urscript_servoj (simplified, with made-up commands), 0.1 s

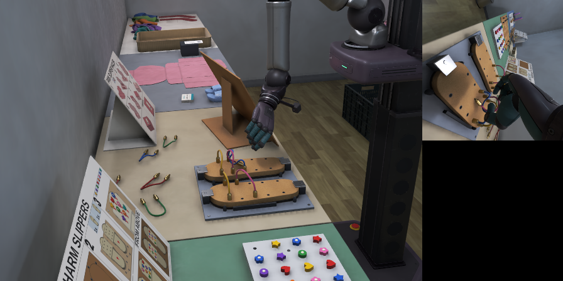R joints -7 60 7 118 -37 -45 -57, 486 190 97, 62 0 -79, 0 100 0, 12, tips 17 28 106, 17 66 108, 6 43 74, -10 40 66, -22 39 60. Torso joints 825. Base. Camera 737 1403 689, -10 -90 -42, -99 13 -4
servoj([-0.1221, 1.0419, 0.1249, 2.0600, -0.6439, -0.7909, -0.9952])
rq_move(223)
set_thumb([0.017, 0.028, 0.106])
set_index([0.017, 0.066, 0.108])
set_middle([0.006, 0.043, 0.074])
set_ring([-0.010, 0.040, 0.066])
set_little([-0.022, 0.039, 0.060])
set_torso([0.825])
set_base([0.000, 0.000, 0.0000])

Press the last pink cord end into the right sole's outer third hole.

servoj([-0.1503, 1.0662, 0.1215, 2.0431, -0.5491, -0.8021, -1.0102])
rq_move(222)
set_index([0.017, 0.067, 0.108])
set_ring([-0.010, 0.040, 0.065])
set_little([-0.021, 0.039, 0.060])
